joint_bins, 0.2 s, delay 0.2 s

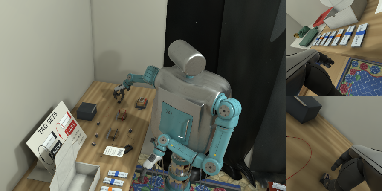R joints -51 22 74 56 88 -40 -42, -153 -725 41, 0 0 -100, 41 -91 0, 15, tips 15 25 124, 16 68 125, 6 44 74. L joints 18 8 -78 106 -20 -93 76, 282 -32 39, 0 0 -100, -100 0 0, 96, tips 15 12 123, 21 -106 124, 4 -106 125. Torso joints 400. Base. Camera 1189 688 1254, -65 -56 -52, -67 74 4

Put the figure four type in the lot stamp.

131 129 128 123 129 128 123 20 128 129 128 128 127 128 128 128 128 128 128 128 128 128 128 128 255 128 128 128 128 128 128 128 128 128 128 128 128 128
